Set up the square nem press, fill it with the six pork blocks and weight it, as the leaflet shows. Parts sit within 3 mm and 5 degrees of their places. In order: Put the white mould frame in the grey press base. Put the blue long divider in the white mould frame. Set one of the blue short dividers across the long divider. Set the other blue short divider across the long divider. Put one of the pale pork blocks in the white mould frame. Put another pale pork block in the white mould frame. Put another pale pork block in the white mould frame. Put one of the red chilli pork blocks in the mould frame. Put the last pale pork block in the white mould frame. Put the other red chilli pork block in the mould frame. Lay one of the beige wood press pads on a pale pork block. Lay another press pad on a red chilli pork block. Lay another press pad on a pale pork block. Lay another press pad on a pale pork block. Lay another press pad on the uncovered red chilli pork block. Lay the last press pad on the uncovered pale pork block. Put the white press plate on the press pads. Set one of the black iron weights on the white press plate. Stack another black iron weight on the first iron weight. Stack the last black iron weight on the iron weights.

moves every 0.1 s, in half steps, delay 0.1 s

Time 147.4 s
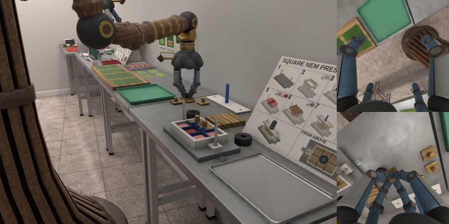C520 R516580540500600501578499563012t500484679i516500679m499515679r483499679e442512465 L417524609500600500564500423195t500610679i610500679m500390679r390500679e318471633

R521462397
R522470395
R523480392
R524492389
R522502390
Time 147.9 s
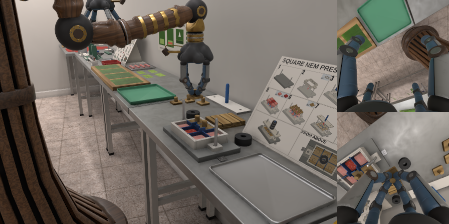C520 R522571513500600501578499563012t500484679i516500679m499515679r483499679e428513468 L417524609500600500564500423195t500610679i610500679m500390679r390500679e318471633

R524510389498502501500
R522516390
R522520390
R524522394
R524520400
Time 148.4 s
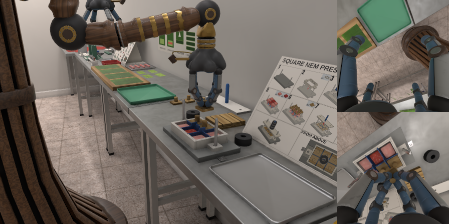C520 R528574484500600501578499563012t500484679i516500679m499515679r483499679e425513468 L417524609500600500564500423195t500610679i610500679m500390679r390500679e318471633

R518520413
R510526444497502499500
R503530473
R499520492
hold
